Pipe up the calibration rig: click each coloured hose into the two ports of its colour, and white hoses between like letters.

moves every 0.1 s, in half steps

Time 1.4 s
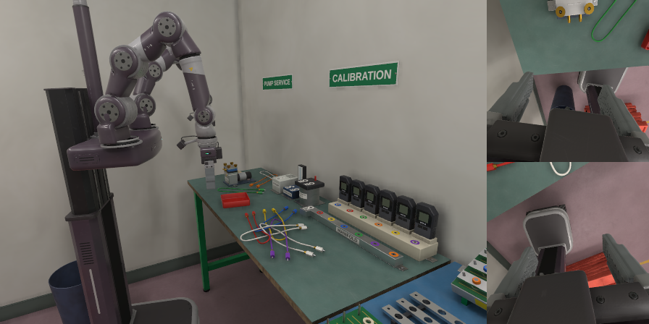C514 R463577482500600500514500401094e441453482 L441570638499600500514500401094e414454611

R498498499 L498498499
B501497501
B504491504
R499500496 B507481509
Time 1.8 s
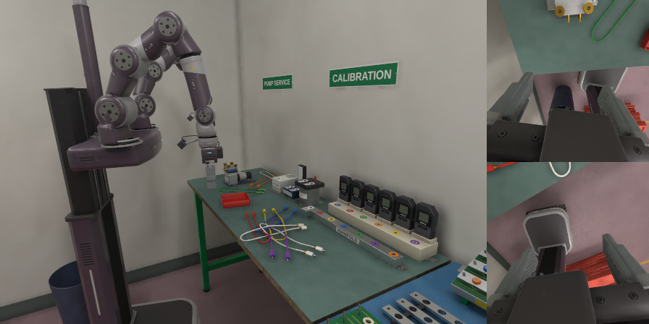C514 R464577481500600499515499401094e442453481 L441570637499600499515499401094e414454609

B511472513
B515463517
B518455521
B520449524
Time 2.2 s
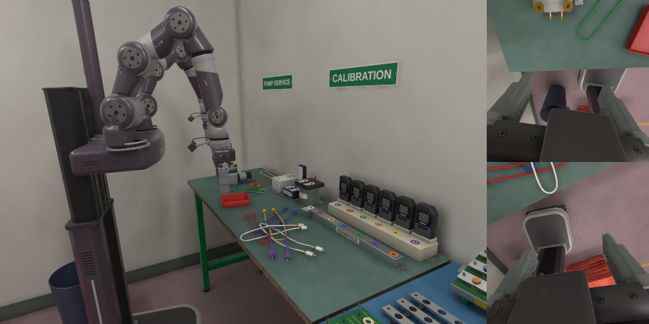C514 R476577470500600500520500402094e453453470 L445569624499600500520500402094e418454597

B523444526
B525440528
B526437530
B526436530
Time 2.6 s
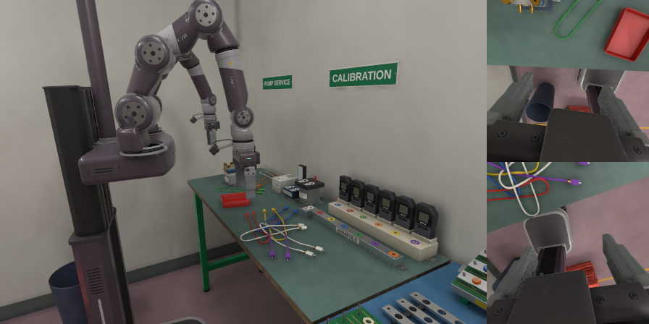C514 R496577455500600500529500404094e472453454 L451570606499600499529500404094e427454578

B525438529
B524440528
B523443527
B522447525
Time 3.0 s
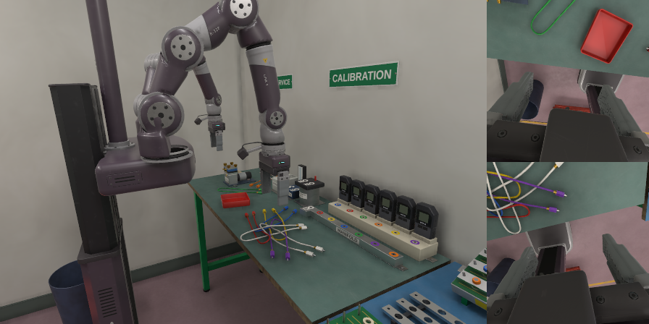C514 R516577442500600500537500407094e492453439 L459569589499600500537500407094e437454558

B519453522
B516460518
B513468515
B509477511
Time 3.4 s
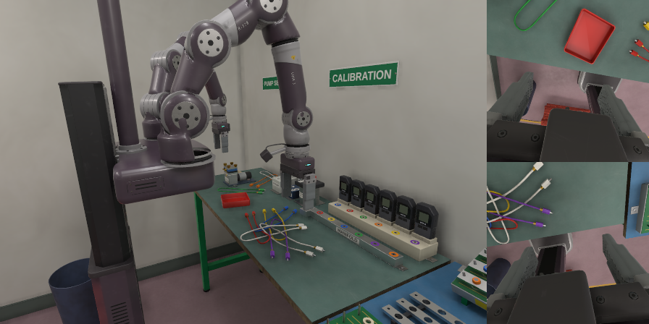C514 R530577434500600500542500409094e507453429 L465569578499600500541500409094e445454545

B505487506
hold
hold
hold
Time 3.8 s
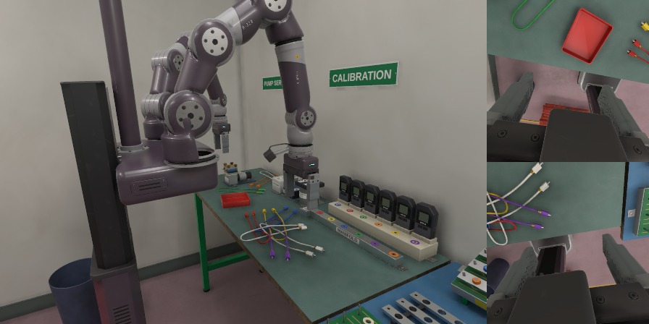C514 R531577434500600500542500409094e510453428 L465570577499600499542500409094e446454543

hold
L501498496
hold
hold
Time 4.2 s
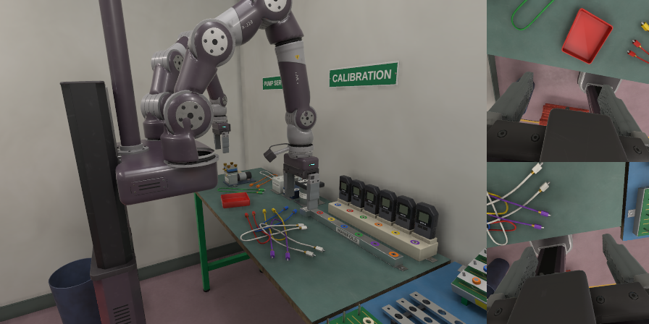C514 R531577434500600500542500409094e510453428 L465570577499600499542500409094e446454543

hold
hold
R498500499 L498500499
R499512497e500514500 L499512497e500514500
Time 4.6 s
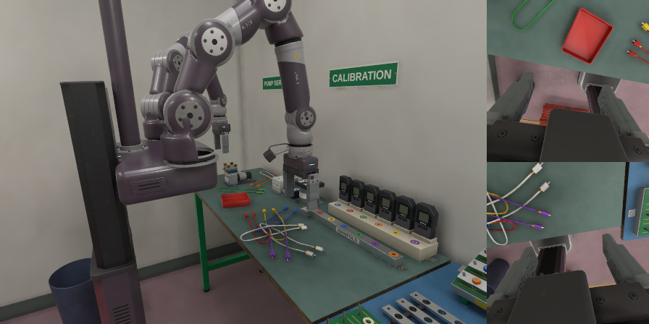C514 R531577434500600500542500409094e510453428 L465570577499600499542500409094e446454543

R499530497e500532500 L499528497e500532500
R499542497e500542500 L499540497e500542500
R500540500e500542500 L498540499e500542500
R498532499e498534499 L499532497e501536498
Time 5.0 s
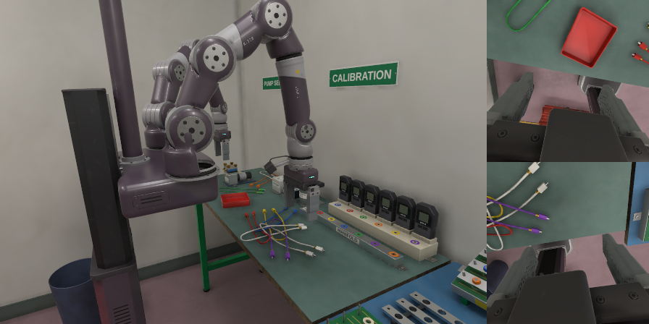C514 R531586434500600500542500409094e510462428 L465579577499600499542500409094e447462543

R499518497e498520499 L499516497e501520498
R499504497
hold
hold
hold
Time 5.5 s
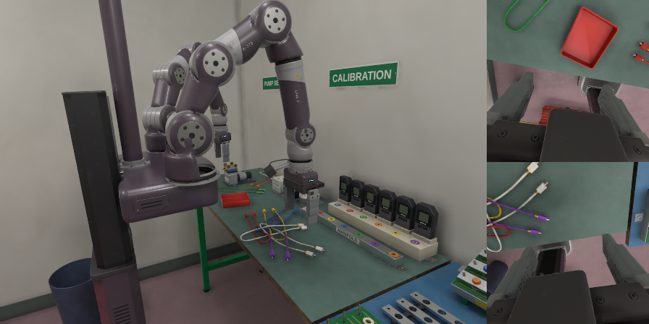C514 R531588434500600500542500409094e510464428 L465580577499600499542500409094e446464543

R499506523501508504460 L510506476501508498460
R496514549503518511460 L523514449501518498460
R493524573505530516460 L538522424503530499460
R492528590508540521460 L550528411503542497460
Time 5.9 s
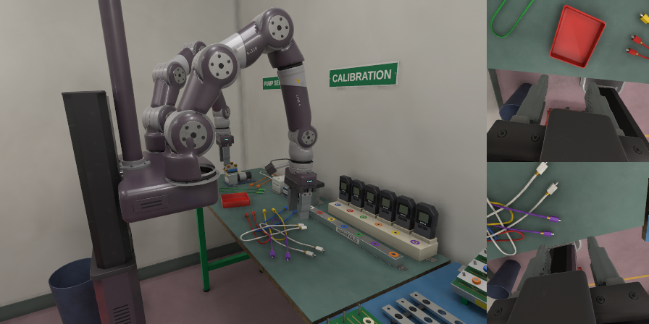C514 R530591444493600502530504405042e513468434 L470583568500600501530500405054e450464539

R490528594508546526460 L562530413504548495500
R488526593510548528486 L570528420502550492500
R489526591510550528500 L574528423502552492500
R492526588510550527500 L573528425502552494500
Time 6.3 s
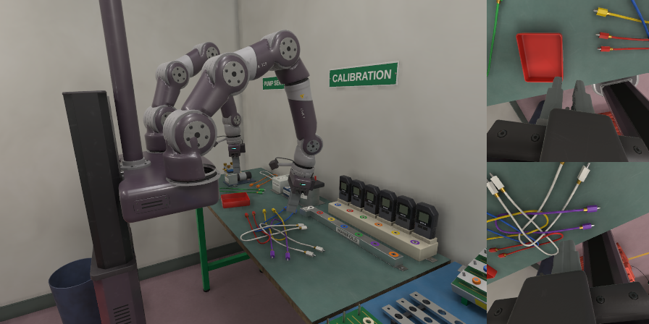C514 R528597464476596512494511401000e518478444 L485590550504600503493503400018e462467531

R493526586512550529500 L570526422502552494500
R493526586512550529500 L565526416502552492500
R495528587510550528500 L559528410502552492500
R495530587510550527500 L552528405502552494500
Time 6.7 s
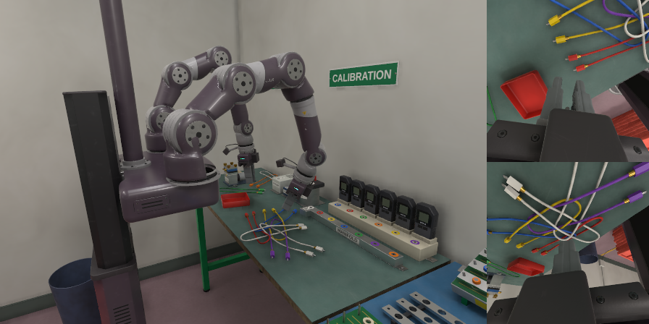C514 R527603483463588529456511411000e522490450 L499597533509600502456506411018e472473521

R496532589510550527500 L545528401502550494500
R495536591510550527500 L540532397502550492500
R497544592509546524500 L530534394502550494500
R497552585508540521500 L522536394502548494500
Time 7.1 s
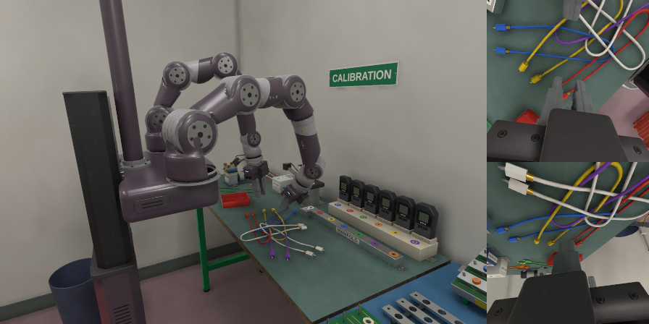C514 R527612502461579548426504433000e524505457 L507604511513599501426510433018e478480507

R499552561506528515500 L511546396502546494500
R499544535504516506500 L499552401502542494500
R499524515 L496550427501528496500
R499508504502502501500 L500542456499514497500
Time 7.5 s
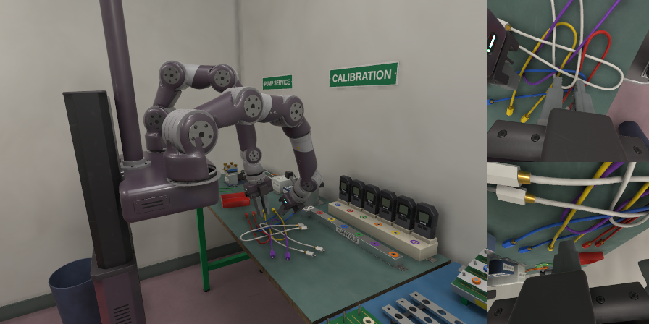C514 R527621511462575555418500443000e524516461 L507615492516599499411514457018e479491494

L502524480
hold
hold
hold
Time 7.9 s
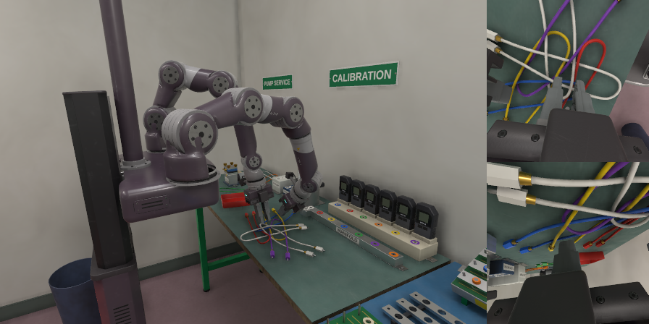C514 R527621512462574555418500443000e524517460 L508619490516599498410514458018e477495493

hold
hold
R496496499
L498498499
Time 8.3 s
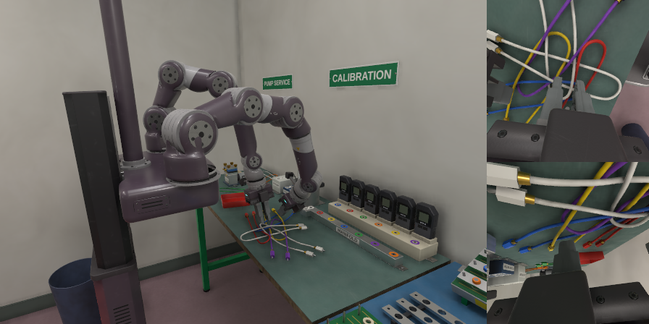C514 R527621512462574555418500443000e524517460 L508619490516599498410514458018e477495493

hold
hold
R498506499 L496508499494502500500
R497514501 L490516497484504499500
R496516501 L489518496480502496500e446540529
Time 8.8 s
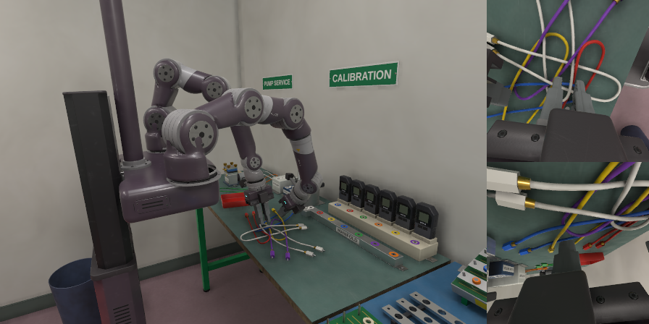C514 R527622512462574555418500443000e524518461 L507621490516598492410511459018e469500496

R494516500 L492522498485502495500
R498518499 L498530499e508528509
R501516498 L499530497
R501512498 L499524497
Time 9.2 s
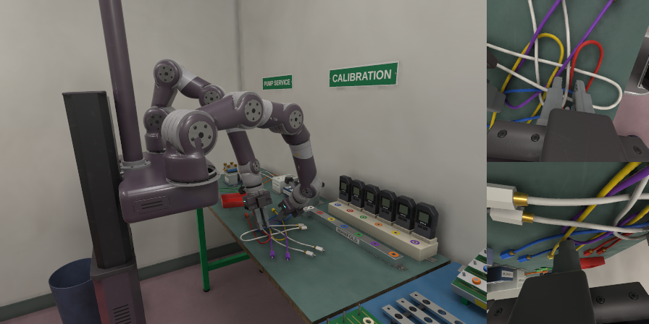C514 R526626512462574555418500443000e524522461 L507626489518597485409510459018e468506498

R498506499 L496514499
L496508499
hold
L500500500
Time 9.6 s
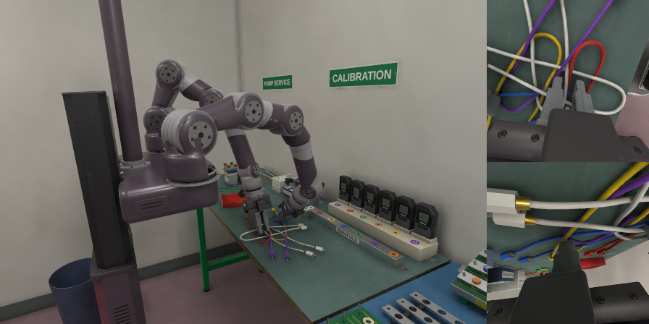C514 R527627512462574555418500443000e524522461 L506629489518597485409510459018e468509498

hold
hold
hold
L500500500500500500491
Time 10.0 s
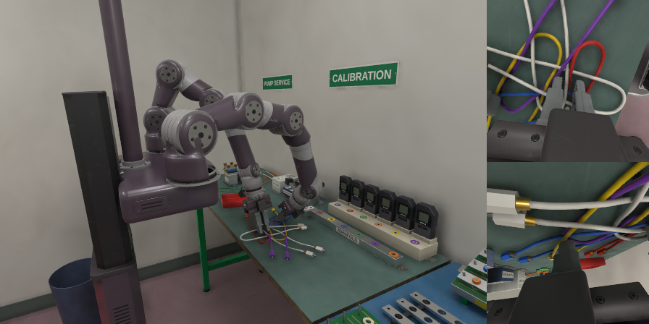C514 R527627512462574555418500443000e524522461 L506629489518597485409510459018e468509498

L500500500500500500491
L497498501500500500492
L497498501
L498500499500500500495
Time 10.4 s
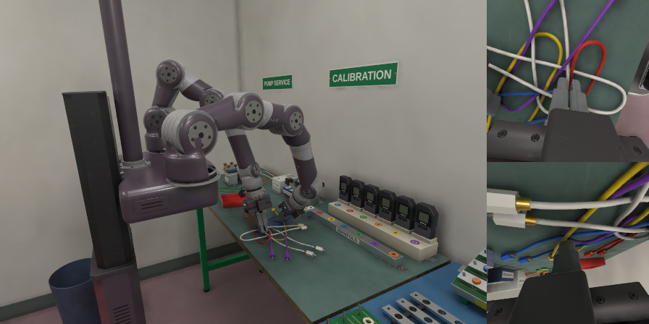C514 R527627512462574555418500443000e524522461 L506629489518597485409510459006e468509498

hold
L498498499
hold
L498496499
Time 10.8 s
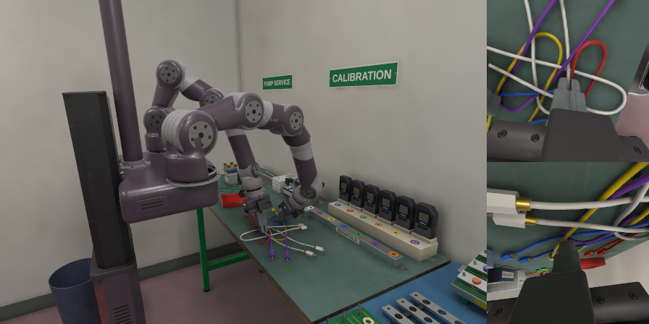C514 R527627512462574555418500443000e524522461 L506629489518597485409510459004e468509498

L498488499
L498480499
L497472501
L497468510
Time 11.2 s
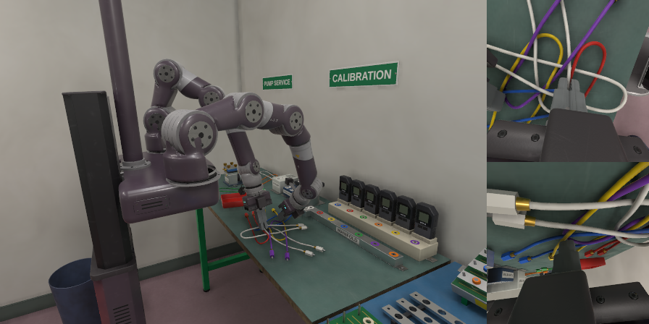C514 R527627512462574555418500443000e524522461 L506625489518597485409511459004e468505498

L494470519
L493472527
L493474534
L494480532
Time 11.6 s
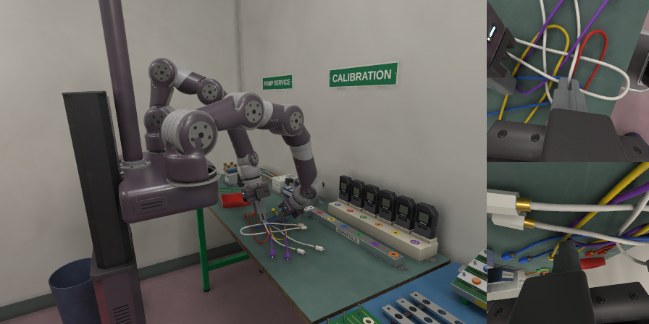C514 R527627512462574555418500443000e524522461 L505619495518597485409510459004e466500502

hold
hold
hold
hold
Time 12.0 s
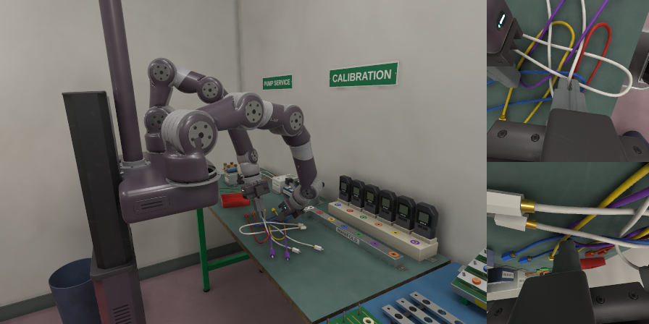C514 R527627512462574555418500443000e524522461 L505618497518597485409510459004e466498503

hold
L496498501
hold
hold
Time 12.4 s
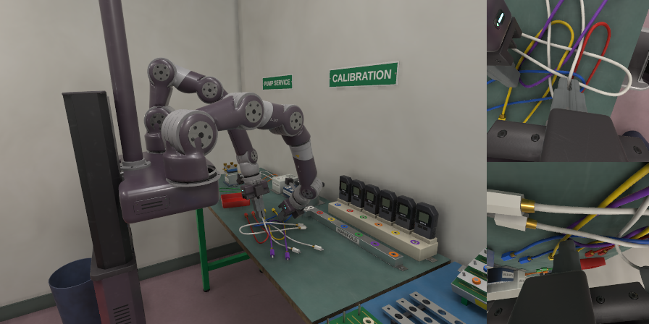C514 R527627512462574555418500443000e524522461 L505618497518597485409510459004e465498503

hold
L498492514500498500500
L496484530498496499500
L493476546498494499500
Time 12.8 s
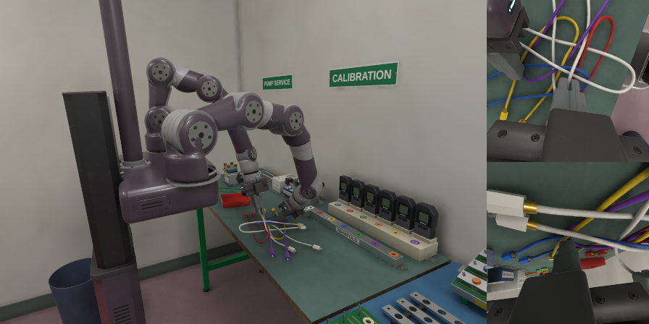C514 R527627512462574555418500443000e524522461 L505616501518597484410510457004e464497505

L495472555498492499500
L493468559497490501500
L493466561497490501500
L495464559497490501500
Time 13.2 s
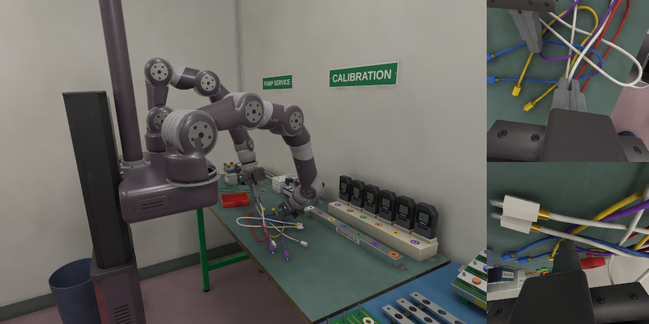C514 R527627512462574555418500443000e524522461 L504609514520597483414509451004e461493512

L494464557497490501500
L495462555497488501500
L495458555496488501500
L495458553496488501500
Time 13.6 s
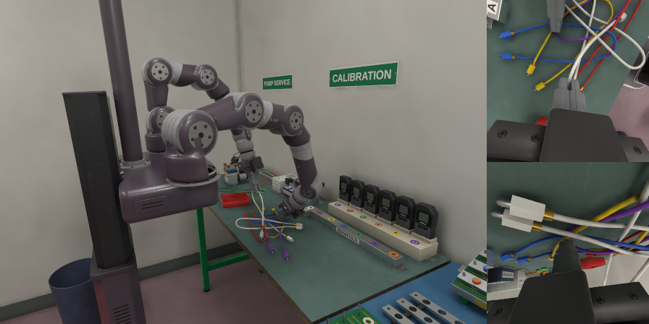C514 R527627512462574555418500443000e524522461 L503601526521596481418507443004e458487518

L498454552496488501500
L496452549496488501500
L497450547496488501500
L498448544496488501500
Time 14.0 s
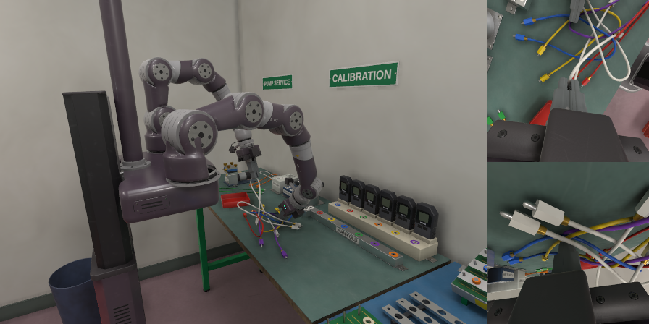C514 R527627512462574555418500443000e524522461 L503590537523595480424504435004e455482522

L498446539497488501500
L496442539497488501500
L496440537496490501500
L498440533496490499500
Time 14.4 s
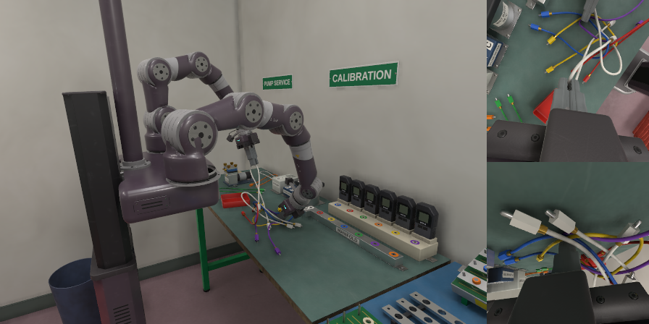C514 R527627512462574555418500443000e524522461 L502578545524595479430502429004e451476524

L498438531496490499500
L499438529496492501500
L499440529497492501500
L499452521497494501500
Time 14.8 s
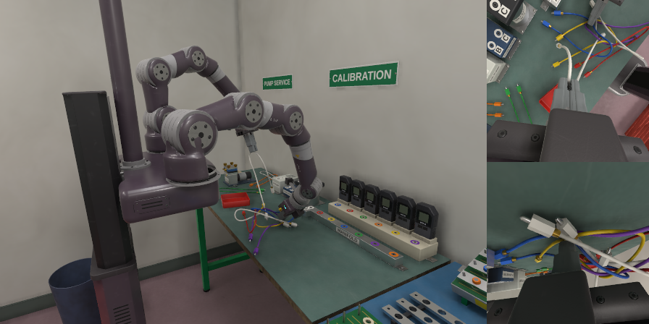C514 R527627512462574555418500443000e524522461 L502566552526594478435500424004e448471525

L498466512
L498480506
hold
hold
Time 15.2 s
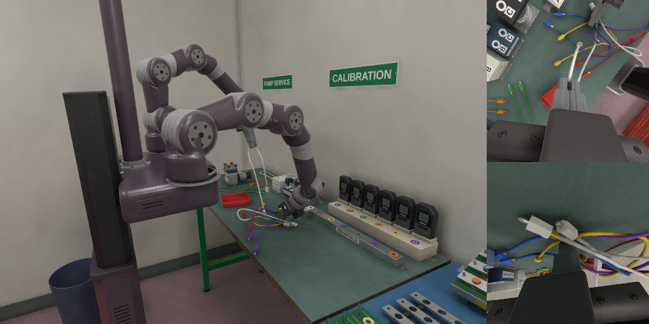C514 R527627512462574555418500443000e524522461 L502562553526594478435500424004e447469525

hold
hold
hold
hold
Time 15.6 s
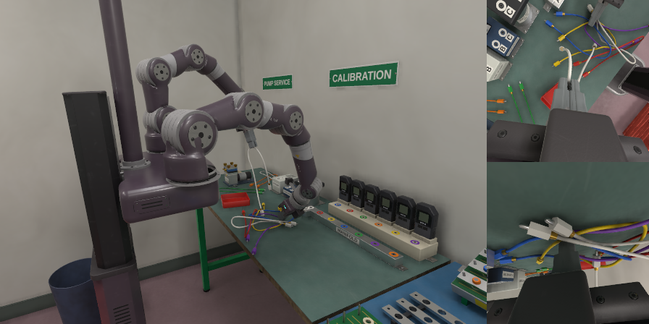C514 R527627512462574555418500443000e524522461 L502562553525594478435500424004e447469525

hold
hold
hold
hold
